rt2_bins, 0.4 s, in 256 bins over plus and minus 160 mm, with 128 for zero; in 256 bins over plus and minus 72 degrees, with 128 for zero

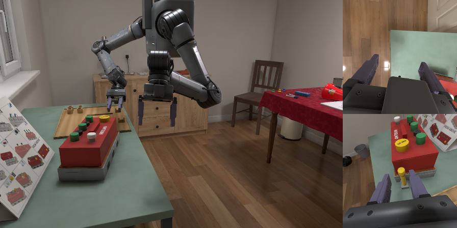R 307 110 144, 25 85 -47, 96 -29 0, 42. L 221 596 228, 16 41 -90, 98 -19 9, 94. Base. Camera 427 1364 511, -30 -90 -31, -95 31 1

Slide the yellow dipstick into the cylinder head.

0 104 96 184 128 128 128 64 128 128 128 128 128 128 0 128 128 128
